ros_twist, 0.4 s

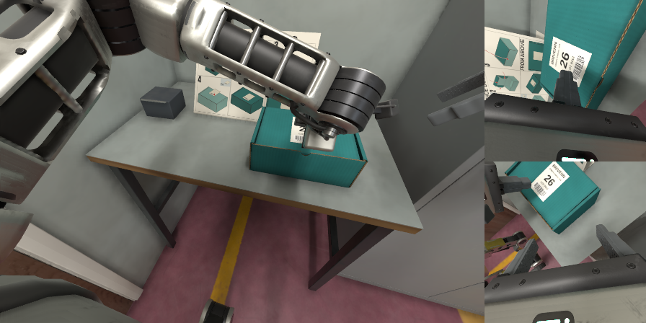R 504 -224 1057, 25 52 -82, 90 -44 0, 100. L 505 -23 972, 75 5 -66, -66 -3 -75, 0. Base. Head 17 45. Camera 118 24 1215, 68 21 -71, 29 -96 0

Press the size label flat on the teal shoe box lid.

right_twist: {linear: {x: 0.000, y: 0.000, z: 0.000}, angular: {x: 0.00, y: 0.00, z: 0.00}}
right_gripper: {position: 0.100}
left_twist: {linear: {x: 0.054, y: 0.003, z: -0.066}, angular: {x: -0.03, y: 0.14, z: 0.00}}
left_gripper: {position: 0.000}
cmd_vel: {linear: {x: 0.000, y: 0.000}, angular: {z: 0.000}}
head: {pan: 0.00, tilt: 0.00}
